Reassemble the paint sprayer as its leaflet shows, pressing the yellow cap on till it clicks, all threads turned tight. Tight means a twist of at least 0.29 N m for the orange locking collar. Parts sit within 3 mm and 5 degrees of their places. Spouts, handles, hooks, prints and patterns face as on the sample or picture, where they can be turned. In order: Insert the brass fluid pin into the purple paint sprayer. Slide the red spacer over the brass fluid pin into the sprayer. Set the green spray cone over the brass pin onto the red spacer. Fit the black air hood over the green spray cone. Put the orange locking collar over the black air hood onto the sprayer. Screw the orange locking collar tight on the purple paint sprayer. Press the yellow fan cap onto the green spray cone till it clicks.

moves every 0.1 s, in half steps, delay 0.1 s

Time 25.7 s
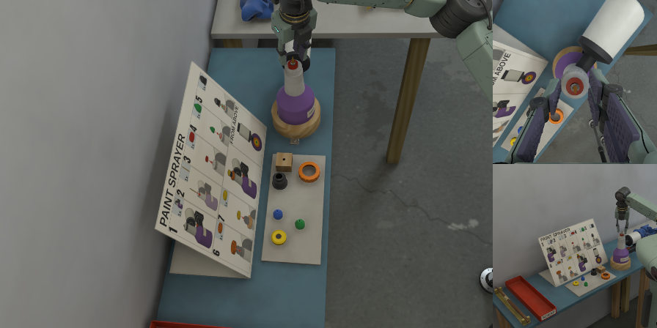C558 R498720459492598515587500549035e587695456

R498476456502492502500
R499492426502486504500
R498510404504478506500
R498522394504472508500
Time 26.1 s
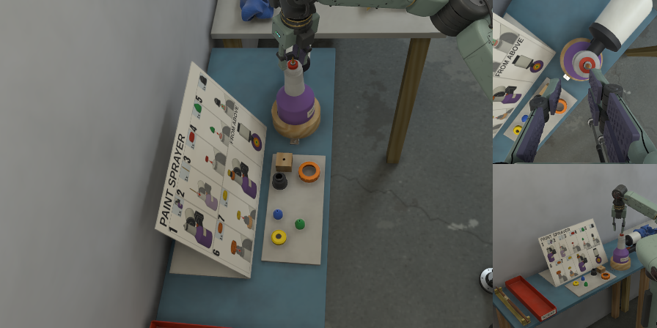C558 R498716448489598516584501555035e586692454

R498532390504470508500
R498536390504470508500e488522502
R498540394504468506500
R498544394504468506500
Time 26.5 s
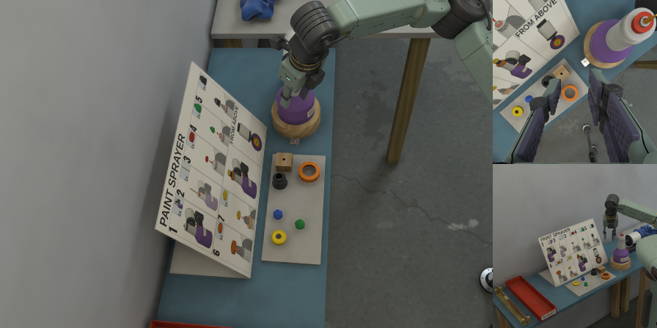C558 R497723425479596517570502571035e585695455

R498550394504468508500
R498554398504470508500
R498558400504470508500
R498560404504470508500
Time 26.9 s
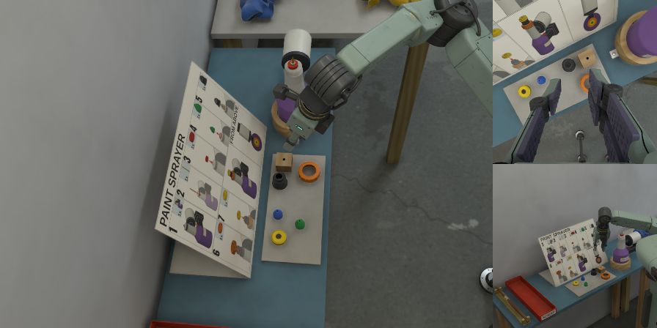C558 R497733403471594515552502585035e580699453

R499566410504468508500e464534489
R499574414504468508500
R499584424504470506500
R500584438504474506500
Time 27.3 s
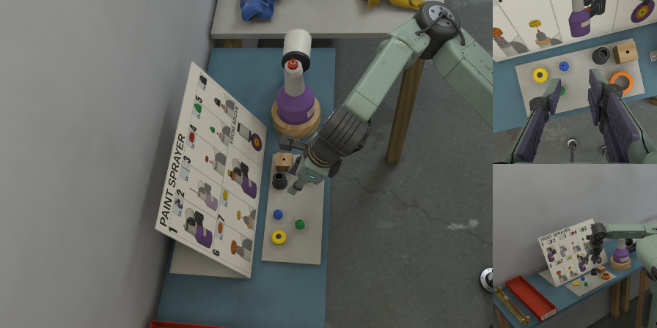C558 R497748385462592512532501595035e572704451

R500580458502480504500
R499574476500488504500
R500554490500494502500
R500536496
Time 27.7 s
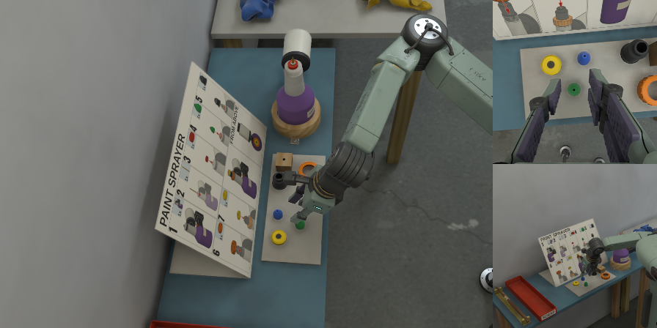C558 R496764377459591509520500598035e568712449

R500516500
hold
hold
hold
R500514500
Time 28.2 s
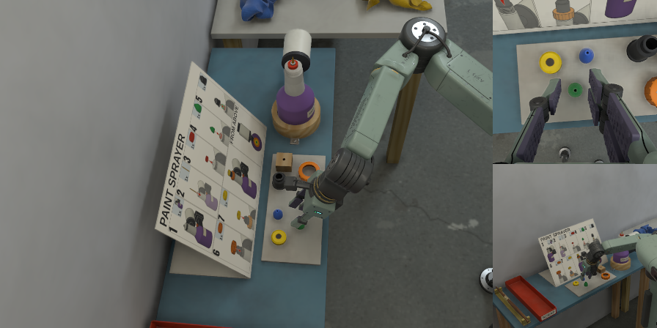C558 R496767377458591508519500598035e568714450

R502530502
R502542500
R500542500
R500534500
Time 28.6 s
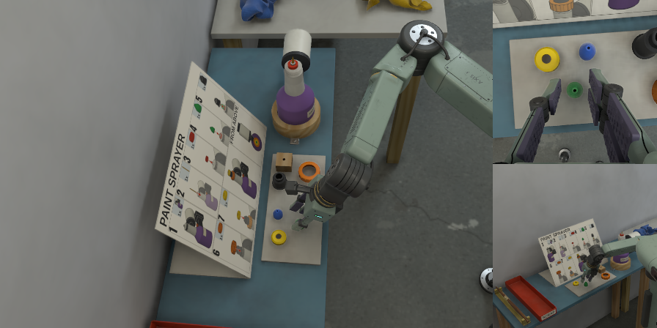C558 R497773377459591508519500598035e568716450

R500524500
hold
R500504500
hold
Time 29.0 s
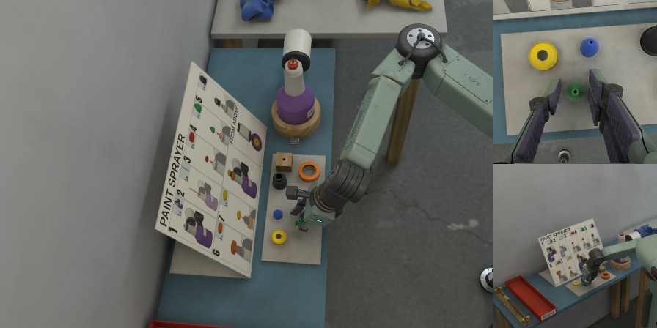C558 R497778377458591508519500598035e567719450

hold
R500500500500500500466
hold
hold
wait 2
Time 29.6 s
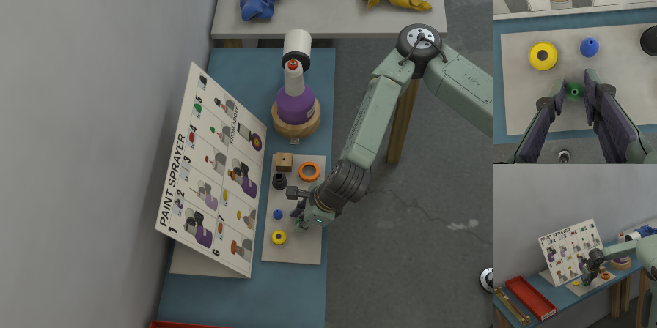C558 R497778377458591508519500598023e567719450

hold
hold
hold
hold
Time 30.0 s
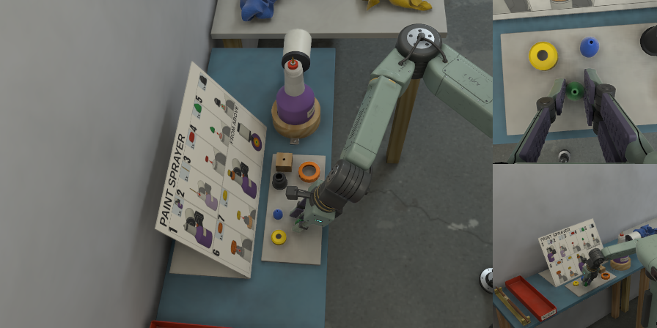C558 R497778377459591508519500598023e567719450

hold
R500478500
R500454502
R500424512
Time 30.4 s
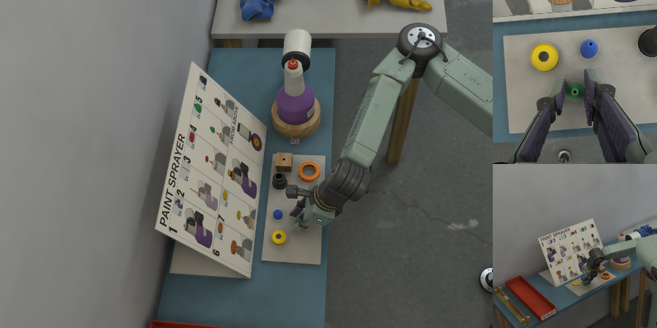C558 R497775377458591508519500598022e567719450

R501408524
R502398542
R500404556
R500408568
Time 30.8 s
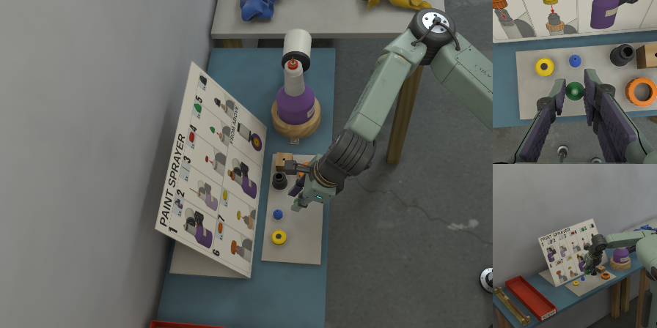C558 R497759381458591508519500598022e572710452

R501414576e549482524
R501422580
R501426586
R501430590
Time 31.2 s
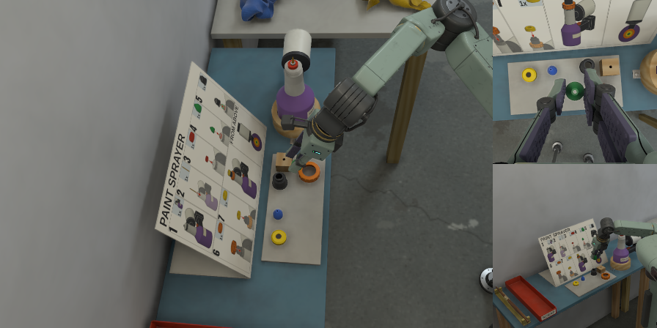C558 R497738399458591508519500598022e582706457

R501434592
R501442592
R502442598
R502444602
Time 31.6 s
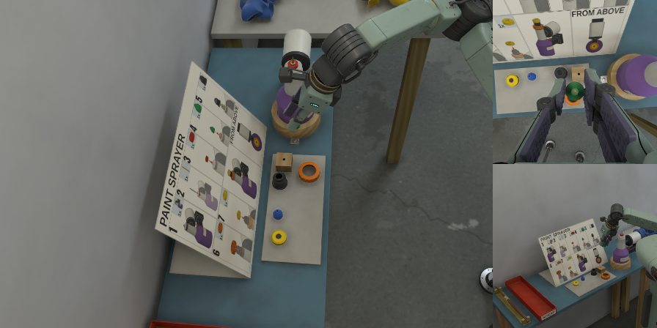C558 R498725418459591508519500598022e592703460

R502450602
R502454604
R502458604
R502468598
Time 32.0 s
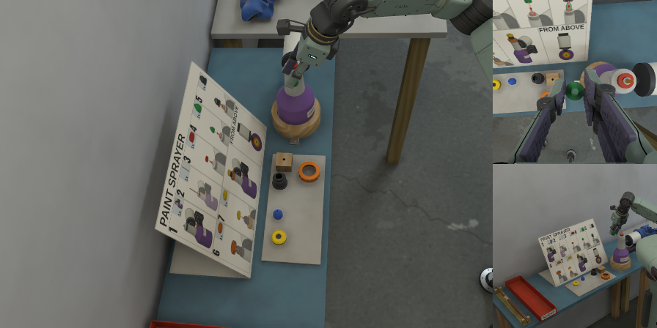C558 R498714440459591508519500598022e598701462

R501480586e508506504
R500496568
R502514546
R501524524
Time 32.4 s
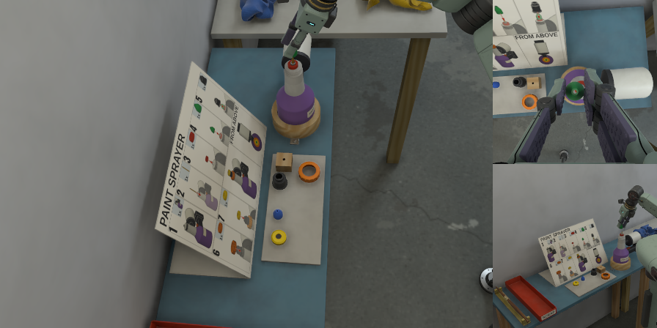C558 R498711456459591508519500598022e601701463

R500526508
R500518498
hold
hold
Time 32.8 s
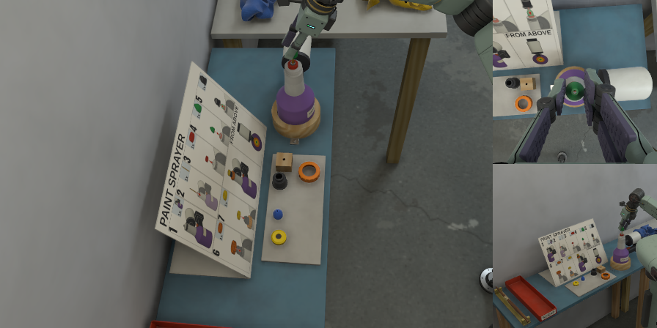C558 R499716458458591508519500598022e602704464

hold
R498502500
R498506500
R498510500
R500510500
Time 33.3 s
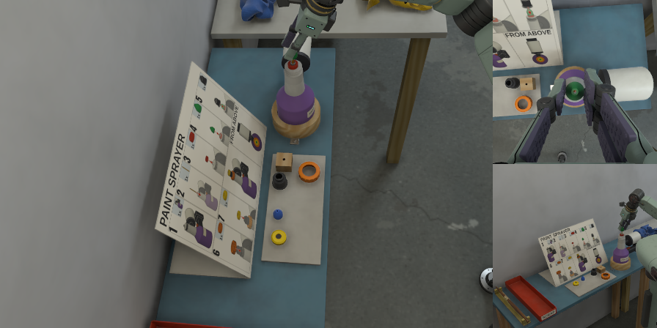C558 R498716458459591508519500598022e602704464

R500510500
R500510500
R500510500
R500510500
